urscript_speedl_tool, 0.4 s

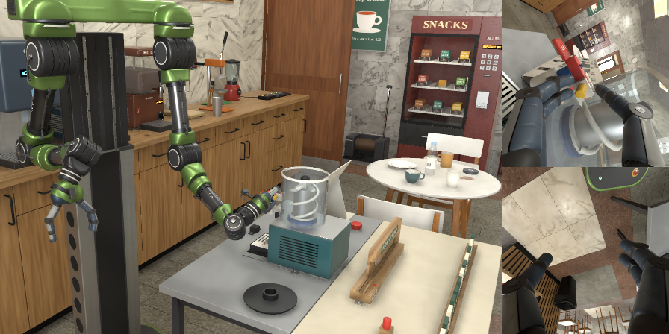R -499 592 1276, 13 98 -13, 73 -1 68, 100, tips 0 -59 145, 12 58 147, -12 58 146. L 107 620 1694, 50 5 87, 46 -86 -21, 31, tips 0 23 145, 12 -25 146, -12 -25 146. Base. Camera 1623, 1 29 96, 100 -3 0

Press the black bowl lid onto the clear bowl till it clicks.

speedl(in_tool([0.000, 0.000, 0.000, 0.00, 0.00, 0.00]), a=5) # right
rq_move(53) # right
set_thumb([0.000, 0.000, 0.000]) # right
set_index([0.000, 0.000, 0.000]) # right
set_middle([0.000, 0.000, 0.000]) # right
speedl(in_tool([0.000, 0.000, -0.049, 0.00, 0.00, 0.00]), a=5) # left
rq_move(194) # left
set_thumb([0.000, 0.000, 0.000]) # left
set_index([0.000, 0.004, 0.000]) # left
set_middle([0.000, 0.003, 0.000]) # left
set_base([0.000, 0.000, 0.000])
